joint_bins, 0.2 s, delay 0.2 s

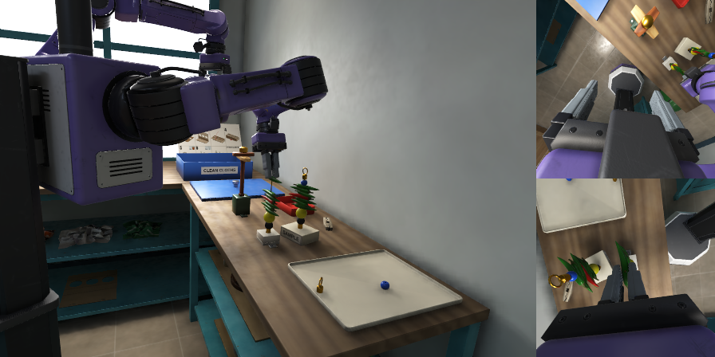R joints 107 27 68 86 -32 -124 38, 510 -172 216, -19 -32 -93, -86 51 0, 14. L joints 153 3 31 72 17 -103 61, 523 92 444, 0 0 -100, 0 -100 0, 94. Torso joints 767. Base. Camera -279 -709 426, 80 56 -23, 58 -81 6

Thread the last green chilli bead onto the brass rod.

119 129 131 128 119 131 128 23 128 128 128 128 128 128 128 255 128 128 128 128
